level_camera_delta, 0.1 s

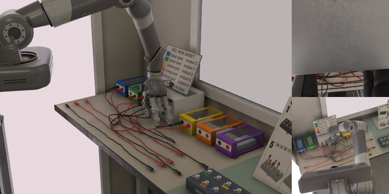R 18 781 1758, -6 99 -11, 49 -7 -87, 0, tips 0 -13 158, 30 95 176, 0 9 160, -30 95 176. Base. Camera 1590, -1 36 93, 100 1 0

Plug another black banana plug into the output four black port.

R502501500t500505497i500500500m500491495r500500500
